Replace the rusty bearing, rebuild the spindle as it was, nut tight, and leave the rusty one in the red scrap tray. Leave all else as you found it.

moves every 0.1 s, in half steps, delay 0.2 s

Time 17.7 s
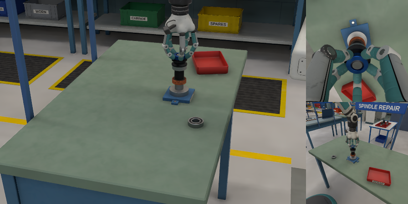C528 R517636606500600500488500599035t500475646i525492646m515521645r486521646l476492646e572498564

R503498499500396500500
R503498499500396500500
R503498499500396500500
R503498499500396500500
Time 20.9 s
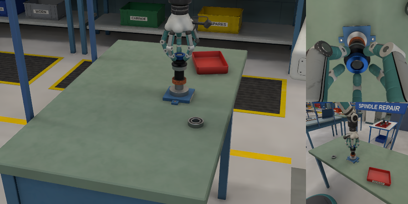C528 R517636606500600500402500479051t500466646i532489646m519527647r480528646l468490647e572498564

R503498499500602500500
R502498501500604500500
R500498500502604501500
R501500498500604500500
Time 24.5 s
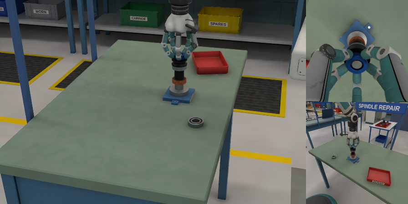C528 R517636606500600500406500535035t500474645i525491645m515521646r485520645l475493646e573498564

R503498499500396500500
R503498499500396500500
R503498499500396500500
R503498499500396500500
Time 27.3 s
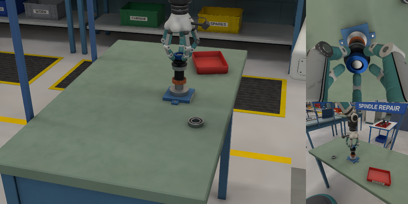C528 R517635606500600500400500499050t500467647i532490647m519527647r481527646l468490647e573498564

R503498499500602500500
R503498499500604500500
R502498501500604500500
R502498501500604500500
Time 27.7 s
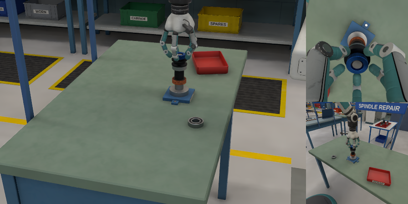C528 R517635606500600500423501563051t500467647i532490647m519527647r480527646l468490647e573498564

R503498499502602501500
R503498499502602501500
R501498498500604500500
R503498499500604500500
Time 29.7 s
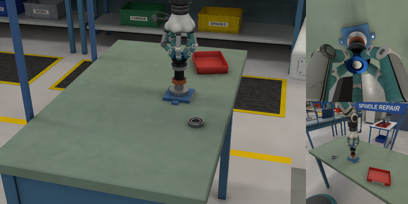C528 R517636606500600500599500516035t500474645i524492645m515521646r485521645l475493646e573498564

R503494499500424500500
R503494499500406500500
R503494499500398500500
R503494499500396500500
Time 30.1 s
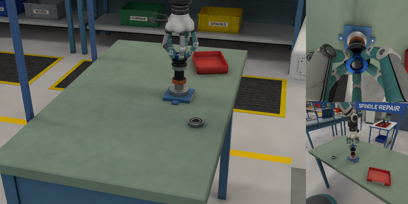C528 R517636606500600500591500542035t500474645i524492645m515521646r485520645l475492646e573498564

R503494499500396500500
R503494499500396500500
R503494499500396500500
R503494499500396500500
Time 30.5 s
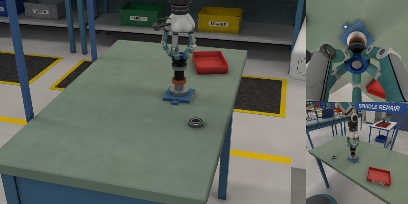C528 R517636606500600500535500594035t500474645i524492645m515521646r485520645l475492646e573498564

R503494499500396500500i481507490r513485490l520504489
R503494499500396500500
R503494499500396500500
R503494499500396500500
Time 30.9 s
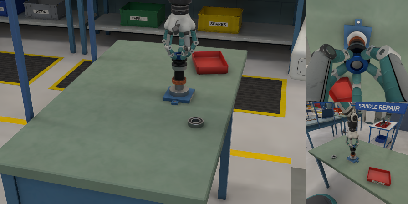C528 R517636606500600500449500586035t500474645i524492645m515521646r485520645l475492646e573498564

R503494499500396500500
R503494499500396500500
R503494499500396500500
R503494499500396500500
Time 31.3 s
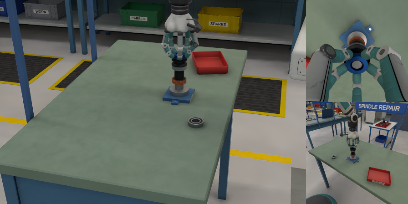C528 R517636606500600500405500533035t500474645i524492645m515521646r485521645l475492646e573498564

R503494499500396500500
R503494499502396501500
R503494499502396501500
R503494499500396500500
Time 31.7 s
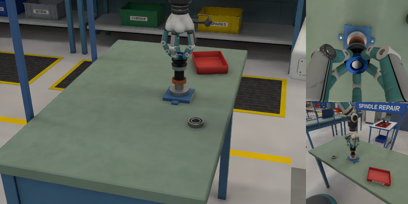C528 R517635606500600500416500446035t500474645i524492645m515521646r485521645l475492646e573498564

R502494501500396500500
R502494501500396500500
R503494499500396500500i481506490m488482489r513485491
R503494499500400500500t500511495i486505493m491486492r510489493l516504492
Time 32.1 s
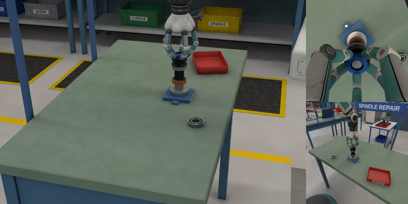C528 R517635606500600500470500405035t500474645i524492645m515521646r485521645l475492646e573498564

R503494499500416500500t500504499i495502498m497495498r503496498l506501498
R503494499500438500500t500499500i501500500m500501500r500500499l499500500
R503496499502468501500r500501500
R503496499500496500500t500499499m500501499
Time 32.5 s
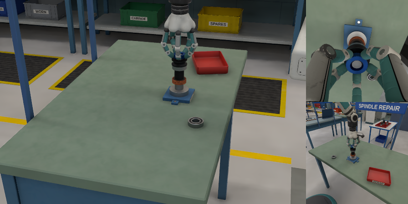C528 R517635606500600500550500414036t500474646i524492646m515521646r485521645l475492646e573498564

R503496499500526500500i501500500m501500500r500501500l500500499
R502498501499552502500t500498500i502499500m502502500r499502500l498499500
R503498499499576502500t500497500i504499499r498503499l497498499
R503500499500594500500r498502499l497499500
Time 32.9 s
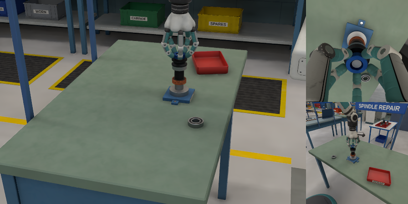C528 R517635606500600500559500419040t500472646i526492646m516523646r484522646l473492646e573498564

R503498499500600500500i502499500m501502500r499501500
R501498498500602500500t500498501i502499501m502502500r499501501
R503498499500604500500i502499501r499502501l498499501
R503498499500604500500t500498501
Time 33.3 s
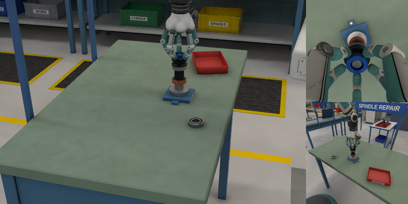C528 R517635606500600500492500400046t500469646i529491645m518525646r482525645l470490646e573498564

R502498501500604500500r499501501
R502498501500604500500
R503498499500602500500
R503498499500602500500
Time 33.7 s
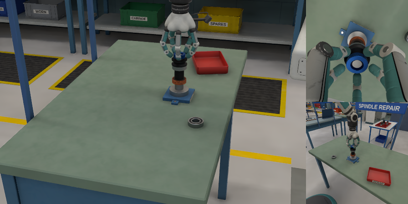C528 R517635606500600500423500437049t500467647i531490646m519527646r481526646l469490646e573498564

R501498498500604500500
R501498498499604502500
R503498499499604502500
R503498502500604500500
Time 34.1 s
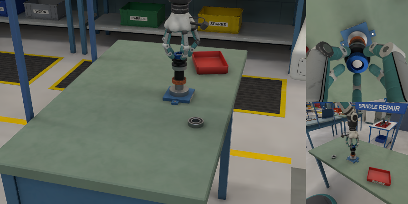C528 R517635606501600500401501511050t500467647i531490646m519527646r480527647l469490646e573498564

R502498501500602500500
R501498498500602500500
R503498499500604500500
R503498499500604500500
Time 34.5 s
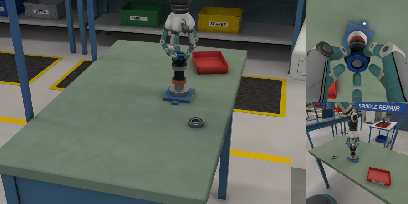C528 R517635606500600500438500579050t500467647i531490646m519527646r480527647l469490646e573498564

R503498499500602500500
R502498501500602500500
R502498501502604501500
R503498499502604501500t500502500i500500501r501498500l501501500
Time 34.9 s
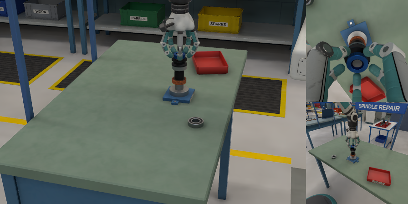C528 R517635606501600500513500599050t500467647i531490646m519527646r480527647l469490646e573498564

R501498498499604502500t500505500i496501501m498497501r503496500l504502500
R503498499499600502500t500505500r503496500
R503498499500582500500t500505500i495502500m498496500r503496500l505501500
R503498499500562500500t500504500i495502500m497495500r503496500l505501500
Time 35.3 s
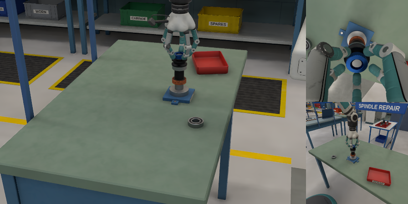C528 R517635606500600500574500568049t500468647i531490647m519527646r481526647l469490646e573498564

R503498499500534500500t500502499i497501499m498497499r502498499l502500499
Rt500507497i490503495m494492496r506492495l508503496
Rt500512494i484505491m490487492r510486491l515505492
Rt500511495i486505493m491489493r508488493l513504494
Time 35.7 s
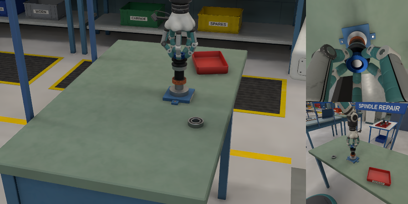C528 R517635606500600500599500516039t500472647i526491647m517522647r484522647l474491647e573498564

R503498499500496500500
R503496499500476500500l513503494
R503496499500450500500t500511495r509488493
R503496499500424500500t500512494i485505493m491488493r510487492l515505493
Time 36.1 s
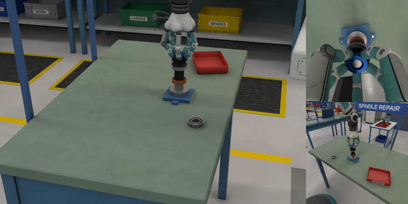C528 R517635606500600500598500517036t500473646i524492646m516521646r485521646l475492645e573498564

R503496499500406500500i485505492
R503496499500398500500t500513494i483505492m490487492r511486492l516505492
R503496499500396500500t500515493i481506490m488485490r512484490l518506491
R503496499500396500500r513483489l519506490
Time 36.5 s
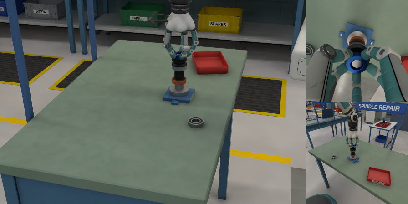C528 R517635606500600500582500558036t500474646i524492646m515521646r484520646l475492645e573498564

R503496499500396500500
R503496499500396500500m488484490
R503496499500396500500
R503496499500396500500
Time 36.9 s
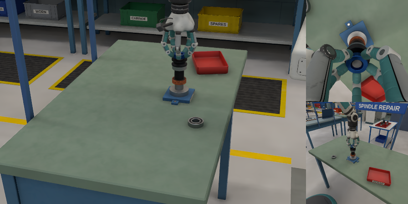C528 R517635606500600500506500600036t500474646i524492646m515521646r485520646l476492645e573498564

R503496499500396500500
R503496499500396500500
R503496499500396500500
R503496499500396500500
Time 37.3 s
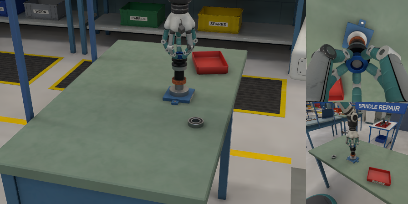C528 R517635606501600500432500574036t500474646i524492646m515521646r485521646l476492645e573498564

R503496499500396500500
R503496499500396500500i481504490
R503496499500396500500
R503496499500396500500
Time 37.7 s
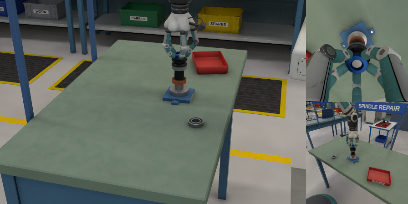C528 R517635606500600500400500503036t500474646i524492646m515521646r484521646l476492645e573498564

R502496501500396500500
R502496501500396500500
R503496499500396500500
R503496499500396500500
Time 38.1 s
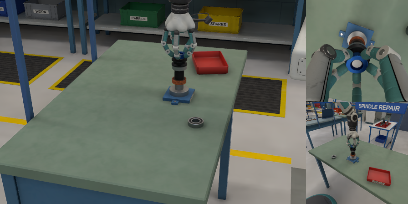C528 R517635606500600500428500430036t500474646i524492646m515521646r485521646l476492645e573498564

R503496499500396500500
R503496499500396500500t500515492l519504490
R503498499500400500500
R502498501500416500500
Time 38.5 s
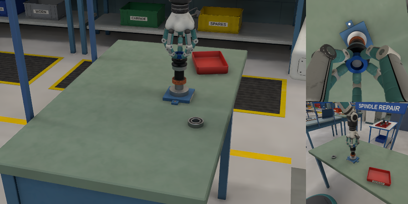C528 R517634606500600500500500400036t500474646i524492646m516520646r485521646l475492645e573497564

R502496501500438500500
R503494499500466500500
R503492499
hold
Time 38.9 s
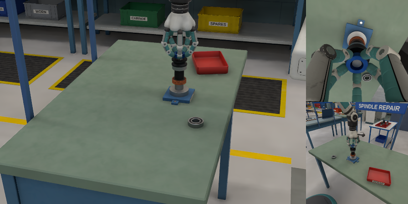C528 R517634606500600500559500420035t500474646i524492646m516520646r485521646l475492645e573498564

hold
hold
Ri482506490r512483489l519503490
hold
R503500499
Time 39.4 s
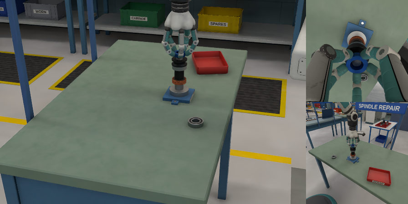C528 R517634606500600500563500422035t500474646i524492646m516520646r485521646l475492645e573497564

hold
hold
hold
R500482500
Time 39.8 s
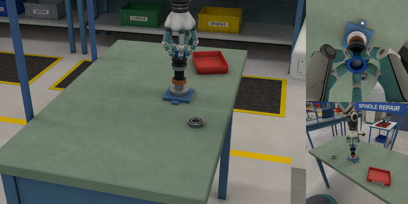C528 R517634606500600500563500422036t500474646i524492646m516520646r485520646l476492645e573497564

R495466497m487485489
R466460482
R436464466
R414480459
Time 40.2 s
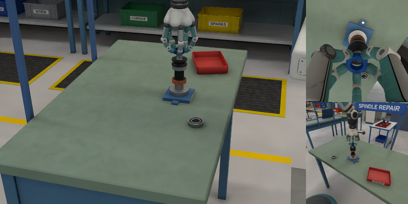C528 R516629606500600500563500422035t500474646i524492645m515520645r485520646l476492645e574496563

R408498454
R408512454
R409522455
R414532456
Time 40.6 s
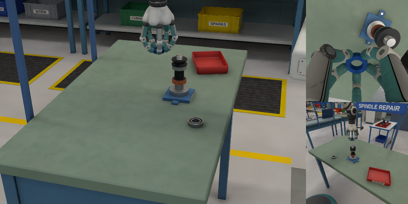C528 R496627596501600500563500422035t500474646i524492645m515520645r484520646l475491645e567499558

R417542458
R422554462i482505491m488485491
R429566466
R440578471
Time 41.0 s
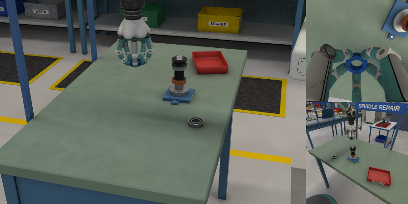C528 R479634588501600500563500422035t500474646i524492645m515520645r484520646l475491645e555511555

R452586475
R466592482
R476594489
R489584495
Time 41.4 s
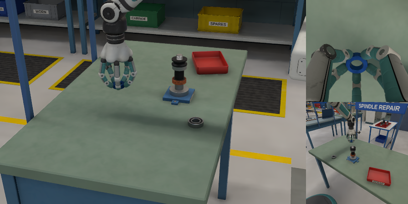C528 R463654580501600500563500422035t500474646i524492645m515521645r484520646l475491645e544530553

R498566499
R502544501
R503528502t500512494i486503493m491489493r510487492l515504493
R503514502t500504498i495501498m497496498r503496498l505501498
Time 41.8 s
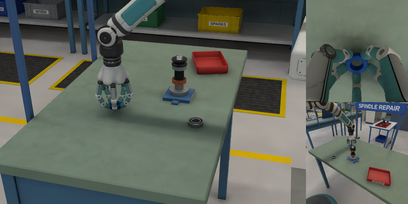C528 R460670579501600500563500422035t500474646i524492645m515521645r484520646l475491645e539547553

Rt500499500i501500500m500501500r500501500l499500500
R504502501
Rt500499500m500501500r499500500
Ri501500500r499500500l500499500
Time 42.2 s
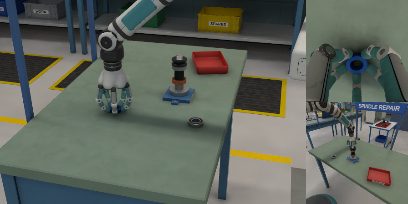C528 R460674579500600500563500422038t500472646i525492646m516522646r484521646l474491646e539550554

Rt500497500i503499500m502502500r498502500l498499500
Rt500493500i508497500m505506500r495507500l493497500
Rt500487500i511496500m507509500r492512500l488497500
Rt500484501i511496501m508511501r490515501l487496501
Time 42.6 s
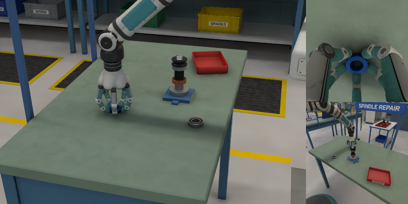C528 R460674579500600500563500422041t500471646i527491646m517523646r483522646l473491646e539551554

Rt500486500m507510501r491514500l488497501
Rt500492500i505499501m505508501r494510500l491497501
R502490501t500501500r496507500l493498500
R502474501t500505501i503499501m503504501r501498501l495499501
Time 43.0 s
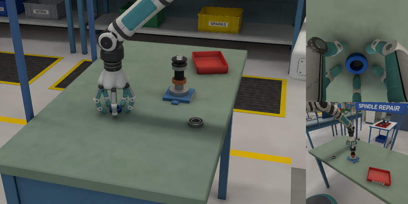C528 R460674579500600500563500422073t500454646i538487646m525533646r473537646l460487646e539550554

R506448502i501500500m500499500r504495501l501500500
R511422502m498497500r504494501l504501500
R518404510t500501500r503496500l505501500
R529398515
